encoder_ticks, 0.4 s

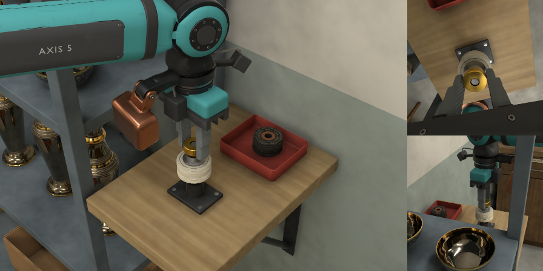R joints 18 1 97 0 82 165, 637 -182 116, 0 0 -100, -5 -100 0, 33. Camera 160 -681 708, 54 54 -64, 70 -71 -1
2248,2056,3155,2048,2979,3930,33

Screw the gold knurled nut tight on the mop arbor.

2247,2058,3152,2048,2981,3778,48
